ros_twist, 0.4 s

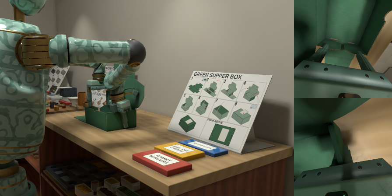R 514 -81 20, 24 -1 -97, -5 -100 0, 9. L 508 141 93, -1 0 -100, -100 4 1, 90. Base. Camera -250 -1223 327, 61 78 -13, 79 -62 0

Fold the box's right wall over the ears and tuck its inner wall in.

right_twist: {linear: {x: 0.005, y: -0.004, z: -0.012}, angular: {x: -0.01, y: 0.00, z: 0.01}}
right_gripper: {position: 0.000}
left_twist: {linear: {x: -0.008, y: 0.024, z: 0.069}, angular: {x: 0.00, y: 0.00, z: 0.00}}
left_gripper: {position: 0.090}
cmd_vel: {linear: {x: 0.000, y: 0.000}, angular: {z: -0.002}}
